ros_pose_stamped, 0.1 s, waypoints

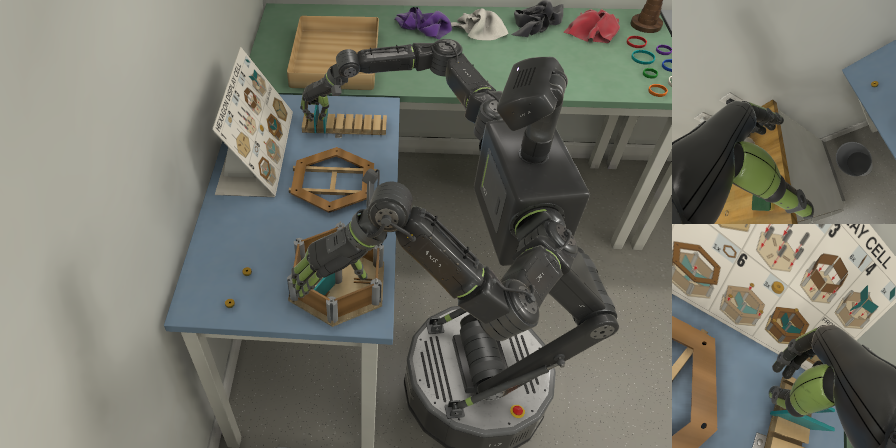R 508 -541 976, 0 0 -100, 97 -26 0, 16, tips 15 31 125, 24 62 126, 6 62 125, -10 40 66, -22 39 59. L 523 339 1287, -1 0 -100, -100 0 1, 96, tips 15 12 123, 21 -106 124, 4 -106 125, -13 -107 122, -28 -104 102. Base. Camera 549 1027 2207, -4 -67 -75, -100 9 -3
right_pose: {position: {x: 0.5076, y: -0.5407, z: 0.9765}, orientation: {x: -0.792, y: -0.610, z: 0.000, w: 0.000}}
right_gripper: {position: 0.0157}
right_thumb: {thumb_x: 0.0152, thumb_y: 0.0314, thumb_z: 0.1246}
right_index: {index_x: 0.0239, index_y: 0.0623, index_z: 0.1257}
right_middle: {middle_x: 0.0064, middle_y: 0.0621, middle_z: 0.1254}
right_ring: {ring_x: -0.0098, ring_y: 0.0402, ring_z: 0.0659}
right_little: {little_x: -0.0216, little_y: 0.0394, little_z: 0.0593}
left_pose: {position: {x: 0.5231, y: 0.3391, z: 1.2870}, orientation: {x: 0.707, y: -0.707, z: -0.005, w: 0.004}}
left_gripper: {position: 0.0960}
left_thumb: {thumb_x: 0.0151, thumb_y: 0.0120, thumb_z: 0.1231}
left_index: {index_x: 0.0211, index_y: -0.1057, index_z: 0.1242}
left_middle: {middle_x: 0.0040, middle_y: -0.1062, middle_z: 0.1253}
left_ring: {ring_x: -0.0125, ring_y: -0.1069, ring_z: 0.1215}
left_little: {little_x: -0.0281, little_y: -0.1044, little_z: 0.1022}
base: {forward: 0.0000, left: 0.0000, turn_left: 0.000}

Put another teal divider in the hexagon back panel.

right_pose: {position: {x: 0.5031, y: -0.5905, z: 0.9765}, orientation: {x: -0.803, y: -0.596, z: 0.001, w: -0.004}}
right_gripper: {position: 0.0162}
right_thumb: {thumb_x: 0.0152, thumb_y: 0.0312, thumb_z: 0.1248}
right_index: {index_x: 0.0240, index_y: 0.0632, index_z: 0.1259}
right_middle: {middle_x: 0.0063, middle_y: 0.0619, middle_z: 0.1253}
right_ring: {ring_x: -0.0099, ring_y: 0.0404, ring_z: 0.0657}
right_little: {little_x: -0.0212, little_y: 0.0393, little_z: 0.0589}
left_pose: {position: {x: 0.5229, y: 0.3395, z: 1.2871}, orientation: {x: 0.707, y: -0.707, z: 0.000, w: 0.000}}
base: {forward: 0.0008, left: 0.0000, turn_left: 0.000}
